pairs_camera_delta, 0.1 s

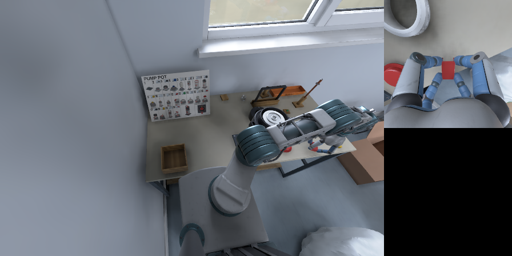R 736 106 813, 0 54 84, 39 78 -50, 41, tips 0 -29 157, 31 0 157, 0 31 157, -30 0 157. Base. Camera 786, 0 -54 -84

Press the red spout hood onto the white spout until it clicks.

position x=-16 y=-15 z=-41 rotation rx=+0.0 ry=-0.8 rz=-1.3 grip=-15 thumb thumb_x=+0 thumb_y=+19 thumb_z=-9 index index_x=-29 index_y=+0 index_z=-14 middle middle_x=+0 middle_y=-29 middle_z=-15 ring ring_x=+28 ring_y=+0 ring_z=-14 | base forward=+0 left=+0 turn_left=+0.0
